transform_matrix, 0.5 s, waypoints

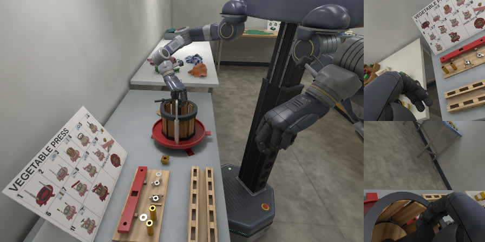R 387 -153 213, 4 9 -100, -25 97 8, 20, tips 15 29 124, 24 63 125, 6 65 125, -10 43 56, -22 42 51. L 398 379 362, 0 0 -100, -97 26 0, 23, tips 15 -28 124, 24 -66 126, 7 -66 125, -10 -40 66, -21 -39 60. Base. Camera 755 598 666, -38 -74 -55, -89 45 1
right matrix: -0.968 -0.248 0.036 0.387 -0.244 0.965 0.092 -0.153 -0.057 0.080 -0.995 0.213; gripper: 0.020; thumb: 0.015 0.029 0.124; index: 0.024 0.063 0.125; middle: 0.006 0.065 0.125; ring: -0.010 0.043 0.056; little: -0.022 0.042 0.051
left matrix: -0.257 -0.967 0.000 0.398 -0.967 0.257 -0.003 0.379 0.003 0.000 -1.000 0.362; gripper: 0.023; thumb: 0.015 -0.028 0.124; index: 0.024 -0.066 0.126; middle: 0.007 -0.066 0.125; ring: -0.010 -0.040 0.066; little: -0.021 -0.039 0.060
base: 0.000 0.000 0.000

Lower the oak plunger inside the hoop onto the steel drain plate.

right matrix: -0.968 -0.249 0.035 0.387 -0.244 0.965 0.091 -0.153 -0.057 0.080 -0.995 0.216; gripper: 0.040; thumb: 0.015 0.016 0.124; index: 0.024 0.077 0.125; middle: 0.007 0.079 0.125; ring: -0.010 0.041 0.059; little: -0.022 0.041 0.055
left matrix: -0.257 -0.966 0.000 0.398 -0.966 0.257 -0.002 0.378 0.002 0.000 -1.000 0.362
